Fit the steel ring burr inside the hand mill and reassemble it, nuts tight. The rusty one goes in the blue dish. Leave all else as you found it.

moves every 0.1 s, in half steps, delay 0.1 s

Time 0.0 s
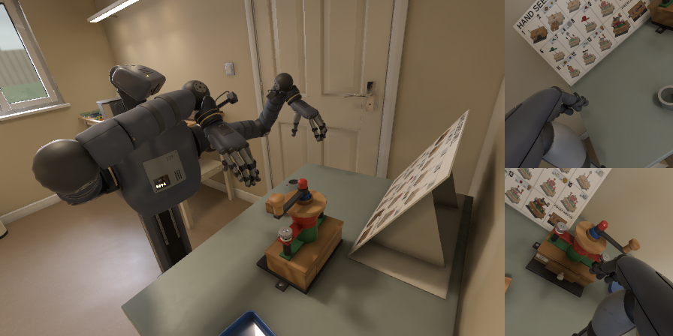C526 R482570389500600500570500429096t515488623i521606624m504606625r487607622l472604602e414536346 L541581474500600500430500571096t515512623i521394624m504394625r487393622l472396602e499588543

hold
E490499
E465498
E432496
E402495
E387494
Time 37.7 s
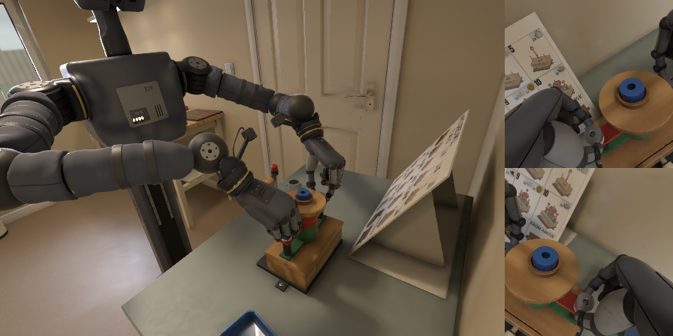C526 R506585348514597522584500445012t515528625i515566626m506544574r490540566l479539560e400532329 L531585377481597483435500576013t515472625i515433626m506457575r490460566l478461560e520552484

Rm500500497r500500497l501500497 Lt501492498i502514497m500500497r500500497l501500497
Rt501512497i501489497m500500497r500500497 Lt501489497i502515496
Rm500500497r500500497l501500497 L498498501m500500497r500500497l501499497
R498488501m500500497r500500497 L498486501m500500497r500500497
R498478501 L498470501m500500497r500500497l500500498e509482496
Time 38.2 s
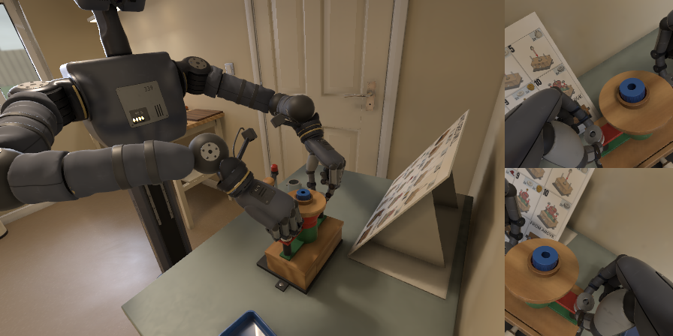C526 R506585349514597522584500445010t515529624i515565625m506544569r490540561l479539555e400531329 L531585377481597483434500576011t515471624i515435626m506456571r490460563l479460556e520551484

R498470501i502488497m500500497r500501497l500500498 L497442499500500500500m500500497r500500497l500500498
R494470502499498498500 L492424503m500500497r500500497l500500498
R472484502499496498500m500500497r500501498l500501498 L463424503500494500500t500497499i500503499m500500497r500499497l500499498
R449506503500496500500 L432434502500486500500t499506503i499493504m500500507r500500507l500501506
R458514502m500501498r500501499l500501499 L443462502t499504503i499495504
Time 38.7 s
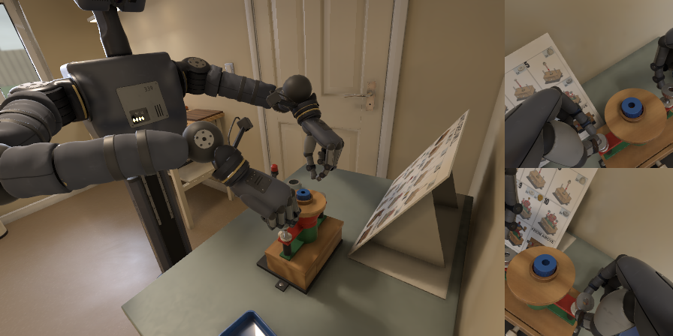C526 R502580349514597521585499447010t515529624i516565625m506544565r490541558l479540552e395529327 L526569378481597482432500573000t516462622i517448622m507456566r490459559l479460553e523546482

R481506501 L476488499t499501502i499498502
Lt500495500i500505500
Rm500500499r499501499l500501499 Lt500494500i501506500
R503500501 Lt500495500i501505500
Lt500496500
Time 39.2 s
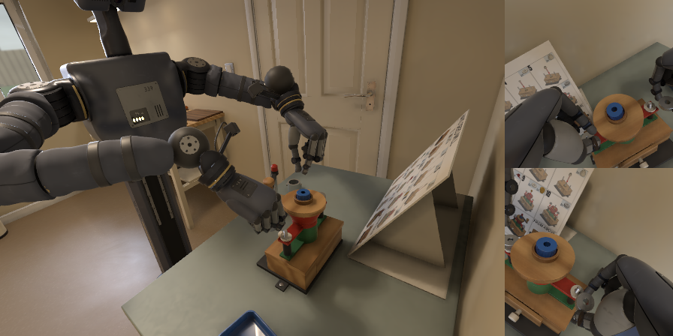C526 R498581349514597522585500447011t515529624i516565625m506545563r490542557l478541551e393530326 L521566378482597482430500571000t515462624i516446626m507456574r490460566l479461560e523546481

Lt500499499i500503499
L510508501500502500500t500502499i499498500
L526522502500504500500t500512500i499487501
L538540506500506500500t500519500i498476500
L544550505500508500500t500519500i499477499
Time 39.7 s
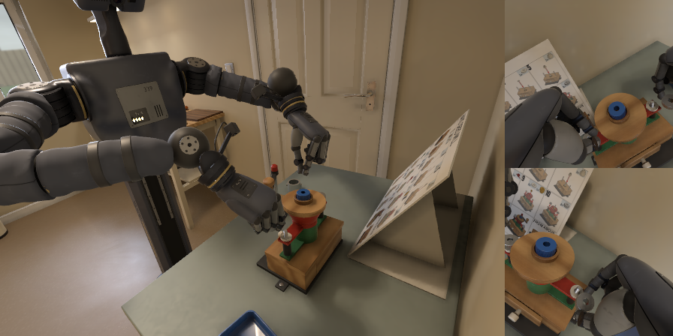C526 R498581349514597522585500447011t515529624i516565625m506545562r490542556l478541551e393530326 L524569378481597482431500573004t515468625i516442627m507456574r490460566l479461560e522547483

L534552504500508500500
L518546502
L508530502
hold
L500500500
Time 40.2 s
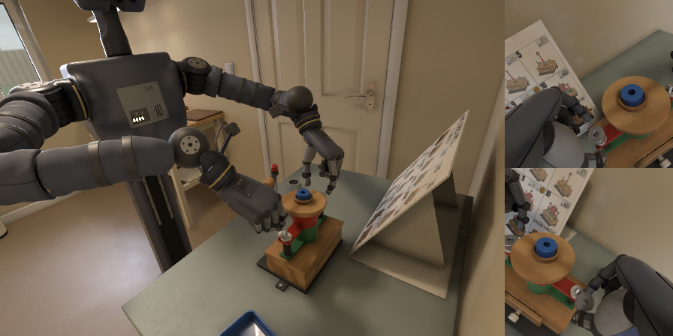C526 R498581349514597522585500447011t515529624i516565625m506545562r490542556l478541551e393530326 L530580379480597483435500576029t515484624i515423625m507456574r490460566l479461560e521549485

hold
hold
L498510501
L497524502
L493528507
L489518512
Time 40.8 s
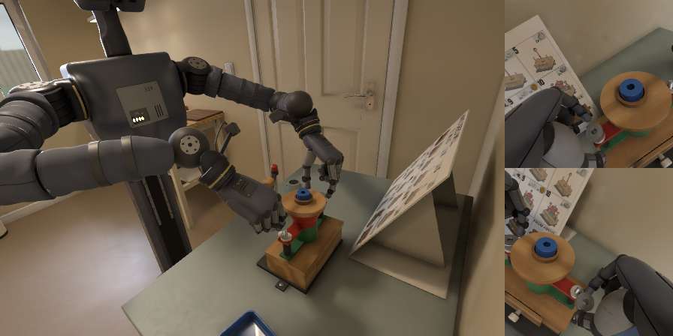C526 R498581349514597522585500447011t515529624i516565625m506545562r490542556l478541551e393530326 L530584379481597483434500576029t515484624i515423625m507456574r490460566l479461560e520551486

L493508522
L498504533
L493502536
L477500534i500508500
L464500519i501510500
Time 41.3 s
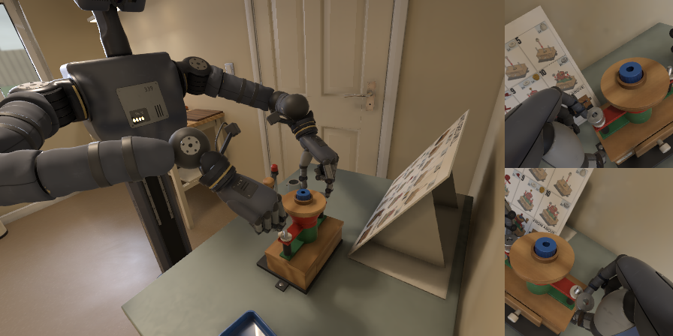C526 R499581349514597522585500447011t515529624i516565625m506545562r490542556l478541551e393530326 L528585386481597483434500575033t515484624i513416625m507456574r490460566l479461560e520551494

L458500499i502511500
L463498477i502508500
L476500463i502503500
L499500462i500499500
L521500470i500495500
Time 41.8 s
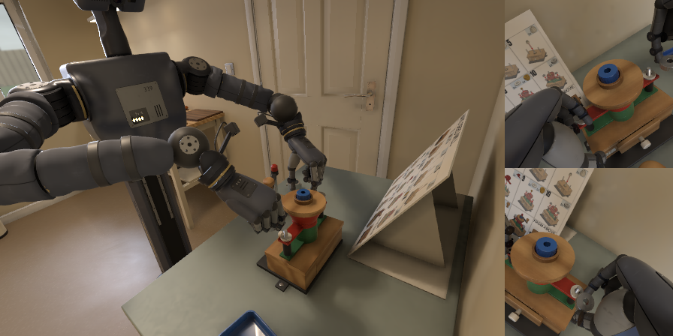C526 R498581349514597522585500447011t515529624i516565625m506545562r490542556l478541551e393530326 L521585381481597483434500576026t515484624i516429625m507456574r490460566l479461560e519553488

L532498486i499494500
L538500506i498491501e507486507
L537500523i498492500
L533500538i497495500
R503498505 L506502544i498503500
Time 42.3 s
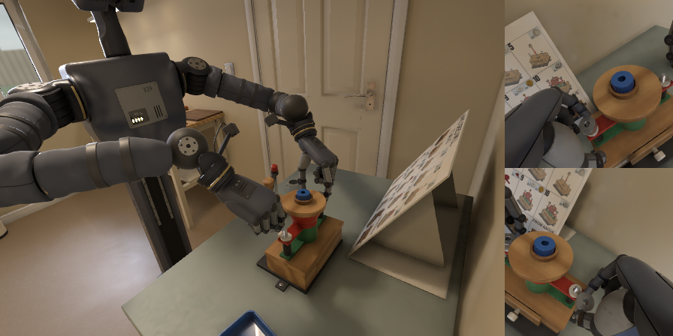C526 R498581348514597522585500447011t515529624i516565625m506545562r490542556l478541551e393530326 L529585383481597483435500576033t515484624i514416625m507456574r490460566l479461560e520550490

L479500538i500505500
R496498501 L464498514i501506500
L463498491i501505500
L469500475
L482500466500500500500i501499500
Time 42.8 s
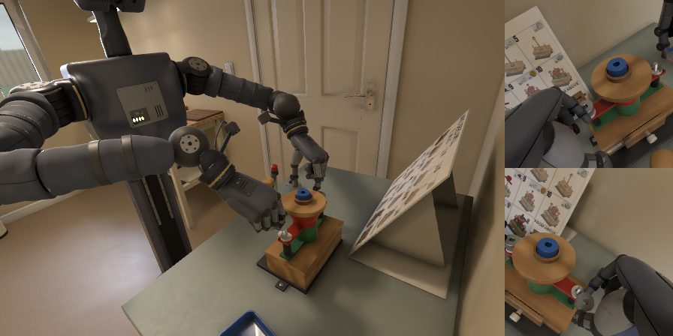C526 R498581349514597522585499447011t515529624i516565625m506545562r490542556l478541551e393530326 L522585386481597483434500575028t515484624i515426625m507456574r490460566l479461560e519551493

L501500466
L521500470i500496500
L533500485i500495500
L538500503i499495500
L534500523i499497500
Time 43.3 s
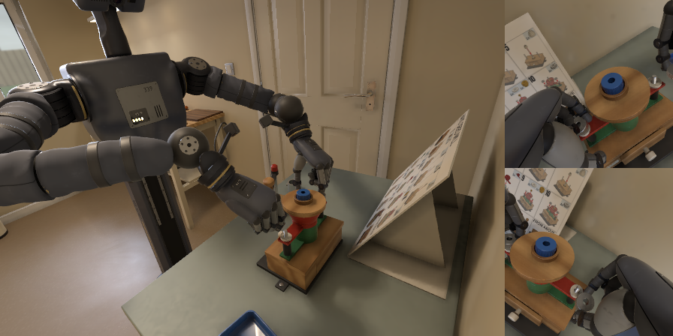C526 R498581349514597522585500447011t515529624i516565625m506545562r490542556l478541551e393530326 L526585379481597483435500576031t515484624i516419625m507456574r490460566l479461560e520552487

L524500537i498502500
L501500540i499505500
L477498534i500507500
L464498514i501507500
L464498493
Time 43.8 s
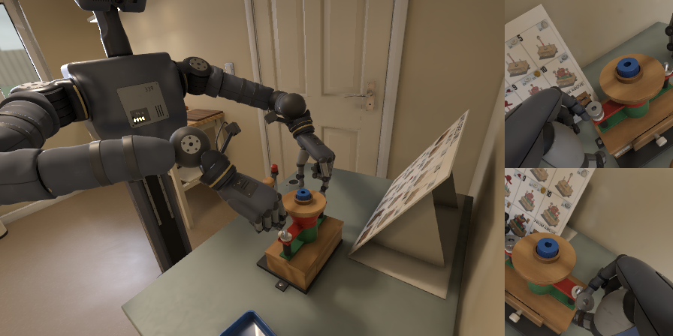C526 R498581349514597522585500447011t515529624i516565625m506545562r490542556l478541551e393530326 L526584388481597483434500575029t515484624i514423625m507456574r490460566l479461560e519551495

L470502477i501502500
L482502469
Rt502512497r500501499 L500500467i500497500
L521500470i500496501
L533500485i500495501
